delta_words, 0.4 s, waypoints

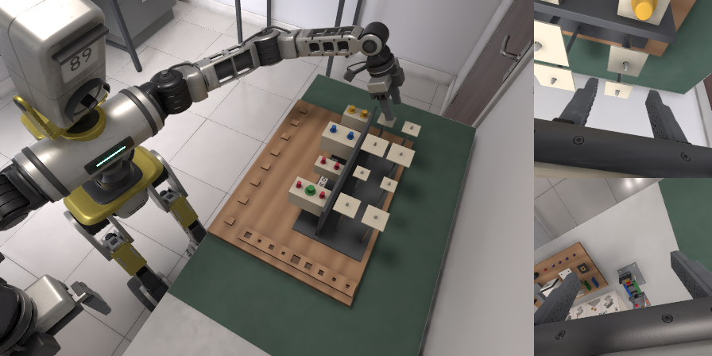R -278 506 67, 0 100 0, 67 0 74, 110. L 351 660 672, 45 86 -23, 48 -2 88, 59. Base. Camera 877, 0 83 55, 100 0 0

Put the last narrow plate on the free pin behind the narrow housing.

R right 0 L left 82 up 31 away 44 tipaway 0 B500500500
